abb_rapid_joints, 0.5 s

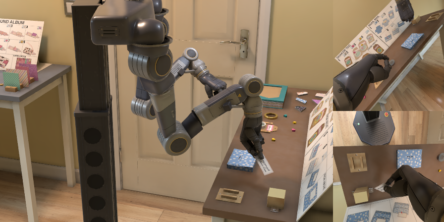R joints -43 24 27 97 -21 -113 -110, 431 -143 101, 38 -62 -69, -32 62 -72, 0, tips 15 40 124, 17 51 125, 6 45 65, -10 42 58, -22 41 52. L joints 32 -3 18 115 54 -103 -73, 344 277 108, 18 -16 -97, -74 63 -24, 0, tips 32 -78 94, 29 -110 122, 5 -40 64, -10 -38 58, -22 -38 54. Torso joints 630. Base. Camera 100 -1560 857, 2 92 -38, 100 -2 -1
T_ROB_R: MoveAbsJ [-43.3,23.8,26.7,97.0,-20.8,-112.9,-110.2], vmax, fine, tool0;
T_ROB_R: g_MoveTo 0.0;
T_ROB_R: Set_thumb [15.3,40.0,124.4];
T_ROB_R: Set_index [17.0,51.5,125.3];
T_ROB_R: Set_middle [6.3,44.6,64.6];
T_ROB_R: Set_ring [-9.6,41.6,57.7];
T_ROB_R: Set_little [-21.8,41.4,52.1];
T_ROB_L: MoveAbsJ [32.0,-2.9,17.7,114.6,54.1,-103.5,-72.6], vmax, fine, tool0;
T_ROB_L: g_MoveTo 0.0;
T_ROB_L: Set_thumb [32.4,-78.2,94.1];
T_ROB_L: Set_index [28.8,-110.2,121.5];
T_ROB_L: Set_middle [5.4,-40.2,63.8];
T_ROB_L: Set_ring [-10.0,-37.6,58.2];
T_ROB_L: Set_little [-22.3,-37.7,54.2];
Set_torso [630.2];
Set_base [0.0,0.0,0.0];

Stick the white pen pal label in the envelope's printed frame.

T_ROB_R: MoveAbsJ [-50.5,31.3,29.2,86.3,-26.6,-110.8,-84.2], vmax, fine, tool0;
T_ROB_R: Set_thumb [16.0,47.4,121.8];
T_ROB_R: Set_index [17.5,46.3,123.3];
T_ROB_R: Set_middle [6.3,44.6,64.5];
T_ROB_R: Set_ring [-9.7,41.0,58.4];
T_ROB_R: Set_little [-21.5,41.4,52.0];
T_ROB_L: g_MoveTo 0.6;
T_ROB_L: Set_thumb [32.4,-78.1,94.0];
T_ROB_L: Set_index [29.2,-110.1,121.0];
T_ROB_L: Set_middle [5.4,-39.9,63.8];
T_ROB_L: Set_little [-22.2,-37.8,54.1];
